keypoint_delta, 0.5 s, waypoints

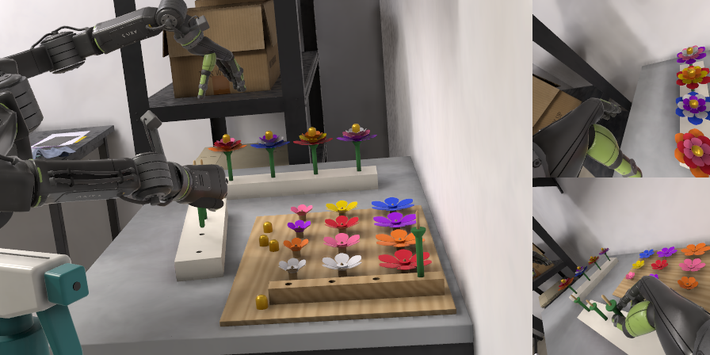R -159 357 1411, -24 45 86, 97 3 25, 0, tips 15 35 124, 17 55 126, 6 44 67, -10 41 60, -22 40 54. L -133 247 1927, 0 100 0, -80 0 -60, 96, tips 15 12 123, 21 -106 124, 4 -106 125, -13 -107 122, -28 -104 102. Base. Camera 482, -2 24 97, 100 10 0

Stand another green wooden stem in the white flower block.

R497518502501499500501499500t502506499i501494498m500501499r500500500l500500499 L500500500
